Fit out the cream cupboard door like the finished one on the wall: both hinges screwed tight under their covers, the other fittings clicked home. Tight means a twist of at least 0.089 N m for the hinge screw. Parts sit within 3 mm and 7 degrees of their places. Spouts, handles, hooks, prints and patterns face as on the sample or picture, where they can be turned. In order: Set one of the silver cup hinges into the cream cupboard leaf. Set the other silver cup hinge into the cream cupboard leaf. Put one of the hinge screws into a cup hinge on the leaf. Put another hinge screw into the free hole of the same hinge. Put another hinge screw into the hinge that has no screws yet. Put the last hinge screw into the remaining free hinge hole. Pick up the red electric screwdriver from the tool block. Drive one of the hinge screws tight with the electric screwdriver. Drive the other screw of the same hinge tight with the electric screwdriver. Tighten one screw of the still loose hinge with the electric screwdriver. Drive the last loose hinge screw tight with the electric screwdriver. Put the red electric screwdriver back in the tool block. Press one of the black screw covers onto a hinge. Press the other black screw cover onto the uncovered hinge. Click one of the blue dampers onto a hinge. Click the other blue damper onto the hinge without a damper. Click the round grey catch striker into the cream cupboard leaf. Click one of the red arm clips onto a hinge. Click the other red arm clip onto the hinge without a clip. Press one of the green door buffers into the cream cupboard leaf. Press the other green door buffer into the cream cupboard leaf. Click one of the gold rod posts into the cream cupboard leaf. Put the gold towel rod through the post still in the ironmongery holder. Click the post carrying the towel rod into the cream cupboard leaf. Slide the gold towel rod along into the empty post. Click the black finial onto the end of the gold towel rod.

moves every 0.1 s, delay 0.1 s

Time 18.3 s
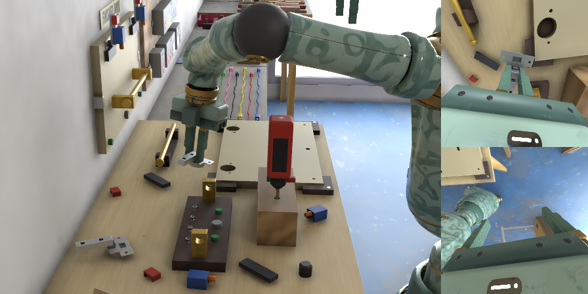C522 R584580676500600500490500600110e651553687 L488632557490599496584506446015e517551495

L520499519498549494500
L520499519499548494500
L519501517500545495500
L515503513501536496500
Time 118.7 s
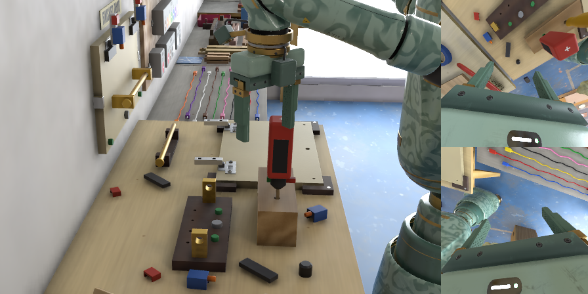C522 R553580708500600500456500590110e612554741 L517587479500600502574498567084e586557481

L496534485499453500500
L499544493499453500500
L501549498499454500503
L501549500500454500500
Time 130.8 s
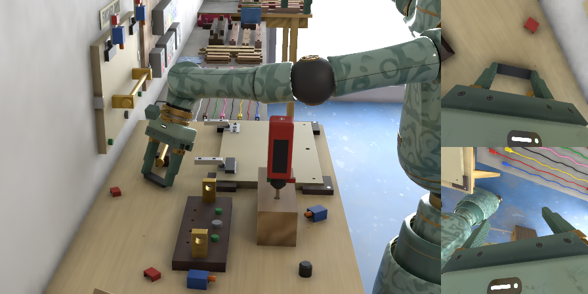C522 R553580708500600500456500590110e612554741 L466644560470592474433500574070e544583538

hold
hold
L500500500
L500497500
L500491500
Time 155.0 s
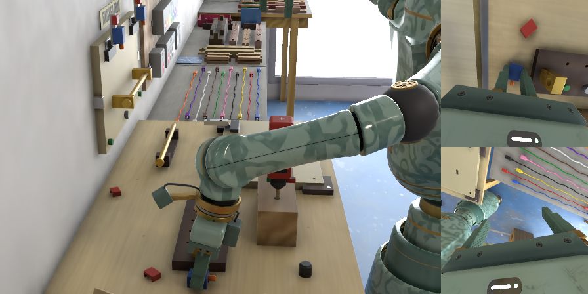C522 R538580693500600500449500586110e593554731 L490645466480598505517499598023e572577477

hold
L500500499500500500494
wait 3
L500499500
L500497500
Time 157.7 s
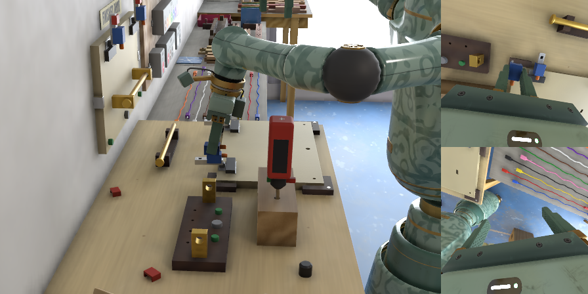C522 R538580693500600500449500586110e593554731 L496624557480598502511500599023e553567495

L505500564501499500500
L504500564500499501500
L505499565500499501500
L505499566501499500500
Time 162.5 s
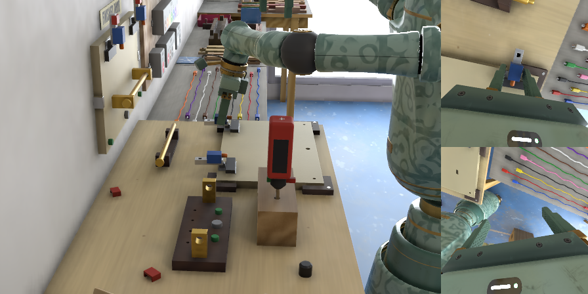C522 R538580693500600500449500586110e593554731 L502637633480598502505499600036e543576566

L500498499
L500497499
L500493500
L501488500
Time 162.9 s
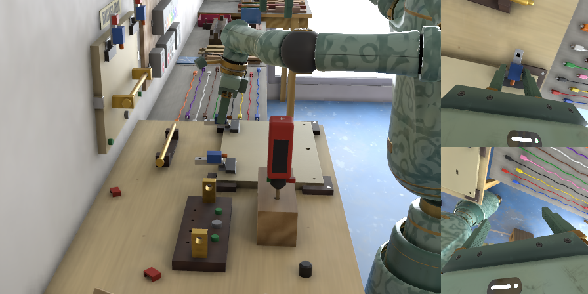C522 R538580693500600500449500586110e593554731 L502636633480598502505499600036e543575566

L501484500
L500481499
L500483500
L501486500
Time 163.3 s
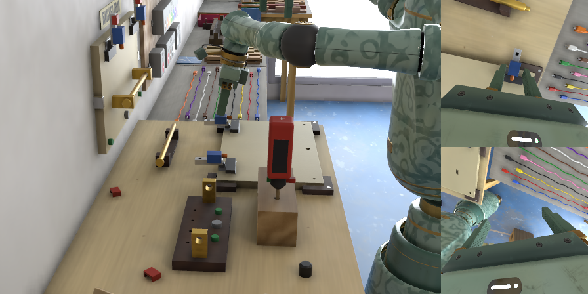C522 R538580693500600500449500586110e593554731 L502630633480598502505499600036e542571566

L501491500
hold
hold
L500499500
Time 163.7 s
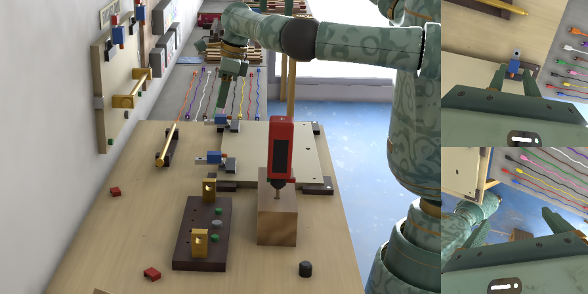C522 R538580693500600500449500586110e593554731 L502626633480598502505499600036e542569566

hold
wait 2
B499506495
B497515485
B494526475
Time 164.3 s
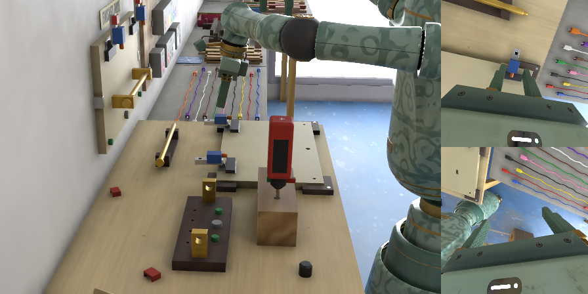C522 R538580693500600500450500586110e594554730 L502626633480598501505500600036e542569565

B492536466
B491545459
B491551453
B491556448
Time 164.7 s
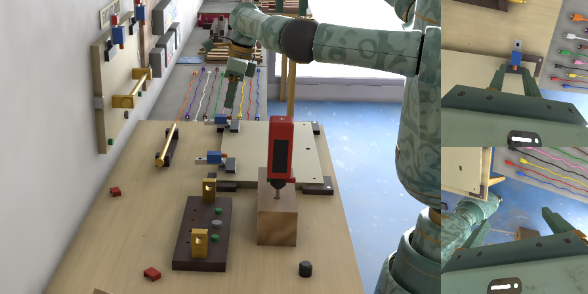C522 R550580688500600500458500591110e609554719 L508626632480598503515500599036e541569560

B490558446
B489558446
B490555448
B491551452
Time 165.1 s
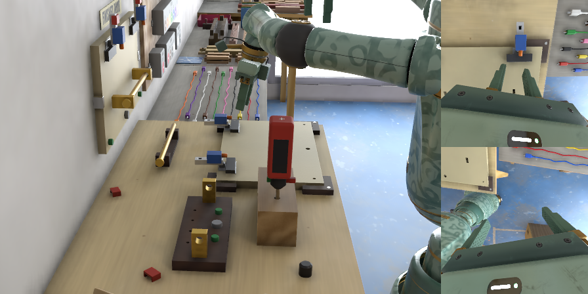C522 R565580677500600500472500596110e630554698 L515626628481598506529499596036e538569552

B492545458
B493537465
B494527474
B496517485
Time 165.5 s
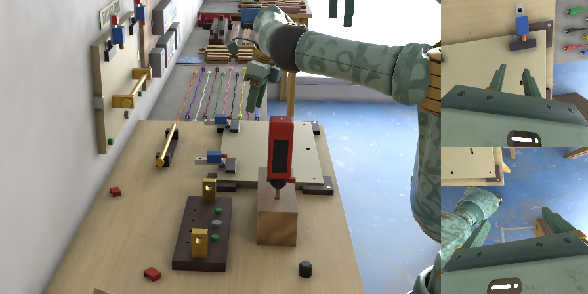C522 R579580664500600500487500599110e645554678 L523626623482598509543499590036e535569546

L501500501 B499506494
hold
hold
hold
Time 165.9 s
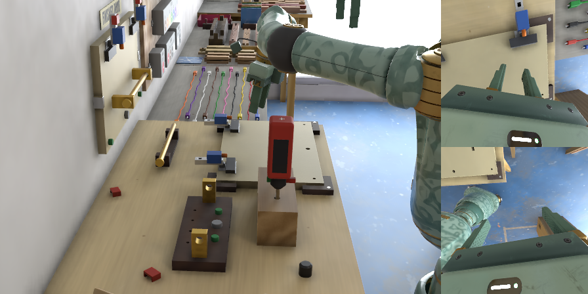C522 R582580662500600500490500599110e648554674 L524626622483598510546499589036e534569544

hold
hold
hold
L500500496
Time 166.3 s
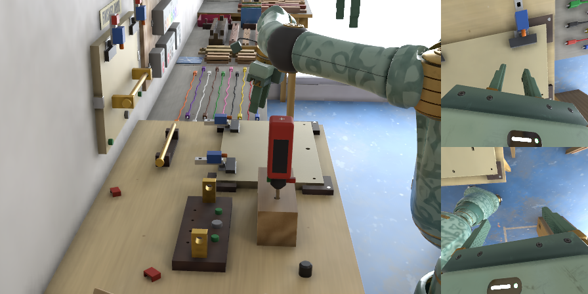C522 R582580662500600500489500599110e648554674 L524626622483598510546499589036e534569544

L499499490499501499500
L495499477498502497500
L492500462498502496500
L490501447497503495500
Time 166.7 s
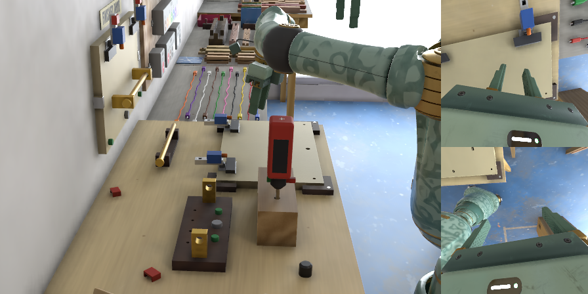C522 R582580662500600500489500599110e648554674 L523626618485598508547500588036e530568540

L488501437496504494500
L487501433496504494500
L487501433496503495500
L487501433497502496500
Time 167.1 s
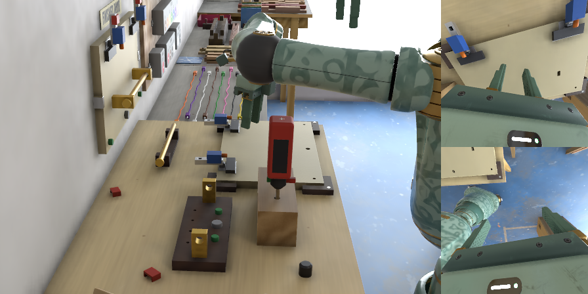C522 R582580662500600500489500599110e648554674 L518626592492600505552500586036e517567517

L487501433498501497500
L486501432498501497500
L486501432497502497500
L486501433497502497500
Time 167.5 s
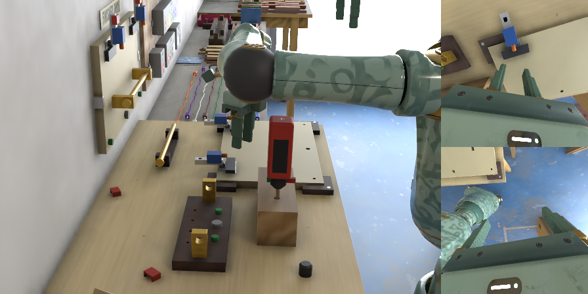C522 R582580662500600500489500599110e648554674 L512627563497600503554499584036e513566489

L486501433498501497500
L486501433
L486501433499501499500
L486502435
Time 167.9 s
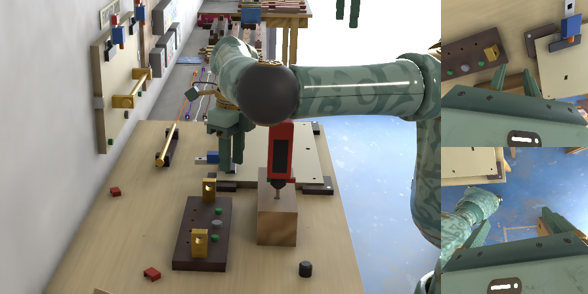C522 R582580662500600500489500599110e648554674 L506627534500600501555499583036e518566462

L487502440499500499497
L490504451499500500497
L493506465499500500500
L496505481
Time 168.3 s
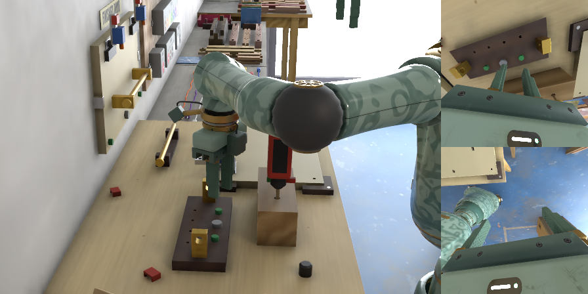C522 R582580662500600500489500599110e648554674 L501628511501600501556499583033e530568442

L498503492
hold
hold
L500500500
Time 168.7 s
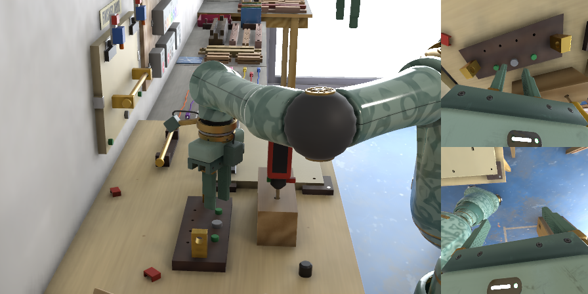C522 R582580662500600500489500599110e648554674 L499630504501600500556499583033e532568439

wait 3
L501502500
L500506500
L500513499
L500519499
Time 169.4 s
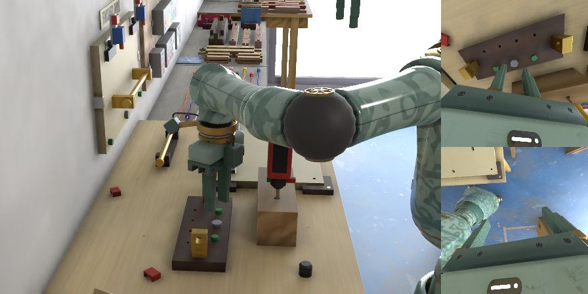C522 R582580662500600500489500599110e648554674 L499632504501600500556499583033e532569440

L501520500
L501517500
L500511500
L500505500
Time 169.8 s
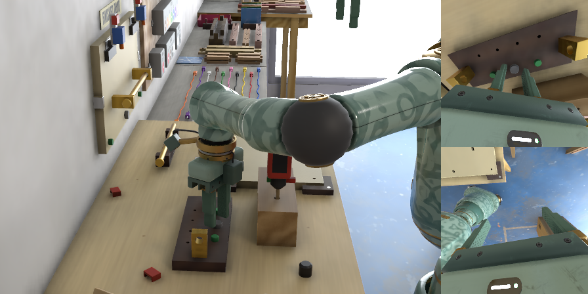C522 R582580662500600500489500599110e648554674 L499640504501600500556499583033e531571440

L500502500
hold
hold
L501499500500500500483
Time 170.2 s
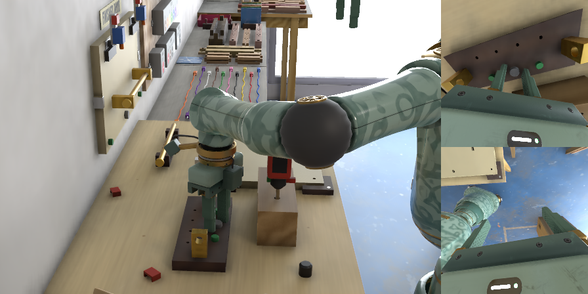C522 R582580662500600500489500599110e648554674 L499642504501600500556499583033e531572440

hold
hold
L500499500500500500496
L500499500500500500496
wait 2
L500498499
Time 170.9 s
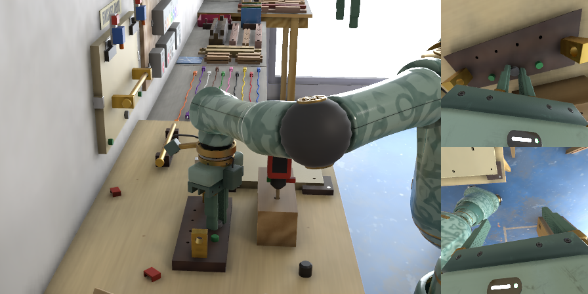C522 R582580662500600500489500599110e648554674 L499641504501600500556499583019e531572441

L500496499
L501490500
L501484501
L501479504
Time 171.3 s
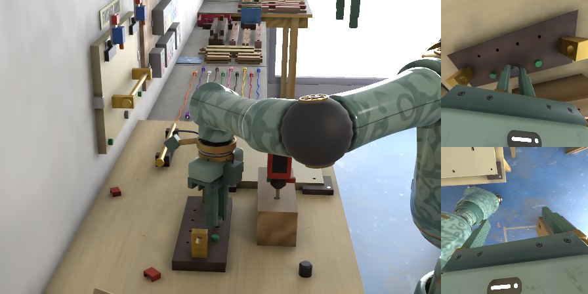C522 R582580662500600500489500599110e648554674 L499638504501600500556499583019e531571440

L502476510
L505476524
L508477537
L510479549e477486536
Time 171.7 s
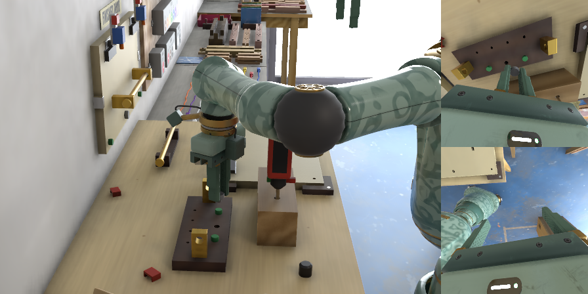C522 R582580662500600500489500599110e648554674 L500630509501600500556499583019e529568443

L513482556e476487543
L518486557500500500500
L523491556
L527495555
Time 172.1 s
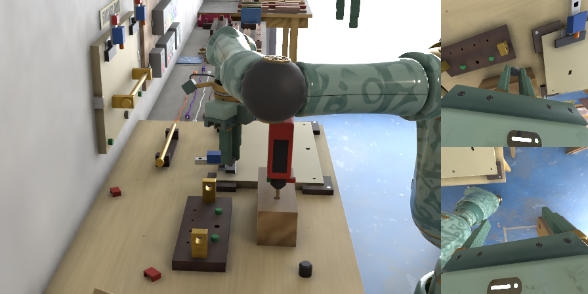C522 R582580662500600500489500599110e648554674 L507621536501600499556500583019e519564461

L530498555
L532500554
L533500554
L533501553
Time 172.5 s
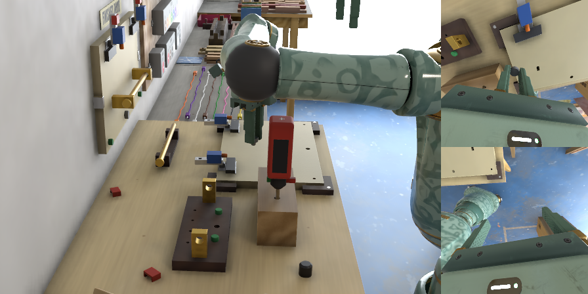C522 R582580662500600500489500599110e648554674 L518621557501600499556501583019e513563485

L535503552
L538507548
L540512544
L542517540
